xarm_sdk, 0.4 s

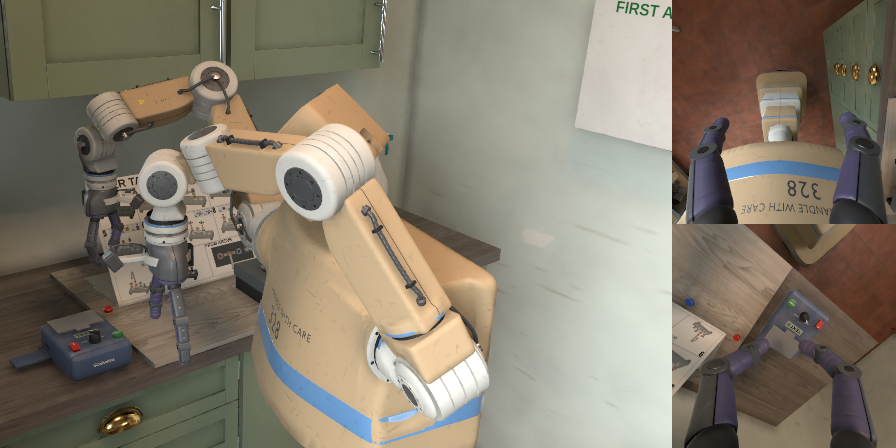R 272 -517 230, 0 0 -100, 67 74 0, 34, tips 0 -26 146, 0 25 146. L 283 -33 307, 0 0 -100, 0 -100 0, 126, tips 0 75 146, 0 -74 147. Base. Camera 558 943 864, -45 -82 -35, -88 47 6
right.set_servo_cartesian([272.2, -517.4, 230.3, -179.9, -0.3, 137.6])
right.set_gripper_position(229)
right.move_thumb(0.0, -25.6, 146.2)
right.move_index(0.0, 25.0, 146.3)
left.set_servo_cartesian([283.1, -32.5, 306.5, -179.9, 0.1, 0.0])
left.set_gripper_position(850)
left.move_thumb(0.0, 74.6, 146.0)
left.move_index(0.0, -74.1, 146.5)
base.move(0.0, 0.0, 0.0)

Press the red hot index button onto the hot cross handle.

right.set_servo_cartesian([264.9, -589.9, 170.1, -179.7, 0.0, 110.2])
right.set_gripper_position(231)
right.move_thumb(0.0, -25.7, 146.1)
right.move_index(0.0, 25.3, 146.3)
left.set_servo_cartesian([283.5, -32.8, 306.5, -179.9, 0.1, 0.0])
base.move(0.1, 0.1, 0.0)
